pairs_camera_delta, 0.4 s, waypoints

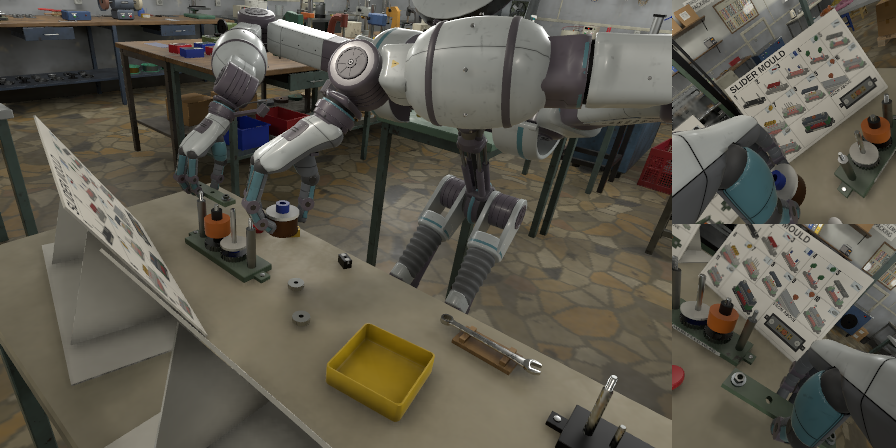R -311 -87 1088, -6 88 47, -67 31 -68, 24, tips 21 35 153, 30 79 155, 6 80 155. L -88 -15 751, -7 88 46, 88 -17 45, 41, tips 21 -26 153, 29 -88 155, 6 -86 154. Base. Camera 514, 7 -88 -47

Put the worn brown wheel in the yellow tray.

R: position x=+1 y=-2 z=-1 rotation rx=+0.1 ry=+0.0 rz=+0.1 grip=-15 thumb thumb_x=+2 thumb_y=+22 thumb_z=-7 index index_x=-1 index_y=-14 index_z=-4 middle middle_x=+0 middle_y=-9 middle_z=-3 | L: position x=+73 y=+38 z=-67 rotation rx=-0.6 ry=+5.9 rz=+2.8 grip=-15 thumb thumb_x=+1 thumb_y=-18 thumb_z=-4 index index_x=+0 index_y=+14 index_z=-3 middle middle_x=+0 middle_y=+6 middle_z=-2 | base forward=+0 left=+0 turn_left=+0.0
